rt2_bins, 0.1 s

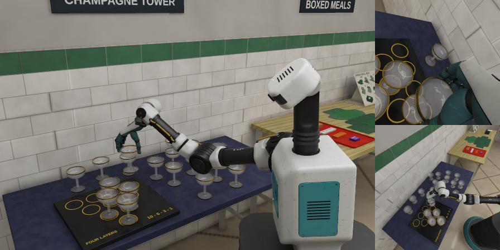R 641 -493 250, 0 0 -100, 99 -14 0, 78, tips 15 1 126, 21 93 126, 3 95 125, -13 92 122, -28 93 108. Base. Camera 267 783 825, 8 -94 -33, -100 -9 0

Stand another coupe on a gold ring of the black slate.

0 128 126 122 128 128 127 87 128 128 128 128 128 128 128 128 128 128 128 128 128 128 128 128 128 128
